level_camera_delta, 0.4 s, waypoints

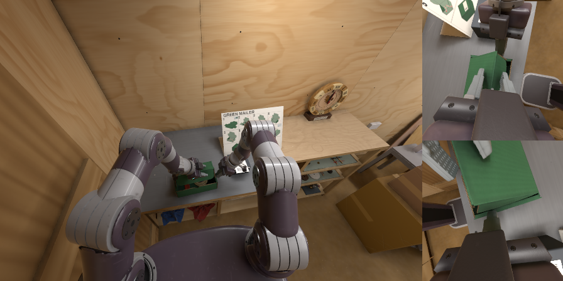R 38 811 463, -50 87 -5, -9 1 100, 0. L -40 732 443, 47 81 35, 23 28 -93, 38. Base. Camera 1795, 0 74 67, 100 0 0

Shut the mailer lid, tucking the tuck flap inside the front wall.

R500508499500500498501 L501503502504500501499 B500500500
